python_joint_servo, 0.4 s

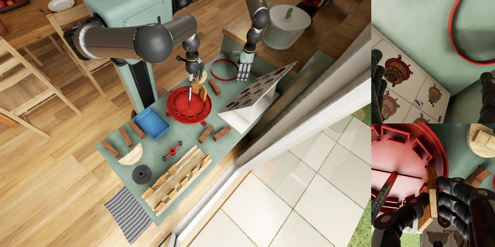R joints 112 -10 -103 117 -63 5 108, 310 131 188, 8 11 -99, -32 94 8, 7, tips 0 -12 145, 23 12 147, 0 13 146, -23 12 146. L joints 120 73 -132 115 -74 1 81, 425 422 135, 0 1 -100, -67 74 0, 126, tips 0 76 145, 23 -74 147, 0 -74 147, -23 -74 147. Torso joints 715. Base. Camera 722 -365 912, -31 33 -89, 70 71 2
right.servo_j([1.963, -0.166, -1.791, 2.042, -1.099, 0.084, 1.892])
right.gripper.move(0.007)
right.move_thumb(0.000, -0.012, 0.145)
right.move_index(0.023, 0.012, 0.147)
right.move_middle(0.000, 0.013, 0.146)
right.move_ring(-0.023, 0.012, 0.146)
left.servo_j([2.091, 1.269, -2.312, 2.007, -1.291, 0.024, 1.418])
left.gripper.move(0.126)
left.move_thumb(0.000, 0.076, 0.145)
left.move_index(0.023, -0.074, 0.147)
left.move_middle(0.000, -0.074, 0.147)
left.move_ring(-0.023, -0.074, 0.147)
torso.move(0.715)
base.move(0.000, 0.000, 0.000)

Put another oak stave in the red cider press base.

right.servo_j([1.958, -0.158, -1.811, 1.991, -1.074, 0.149, 1.841])
right.gripper.move(0.000)
right.move_thumb(0.000, -0.003, 0.141)
right.move_index(0.023, 0.006, 0.145)
right.move_middle(0.000, 0.008, 0.144)
right.move_ring(-0.023, 0.008, 0.145)
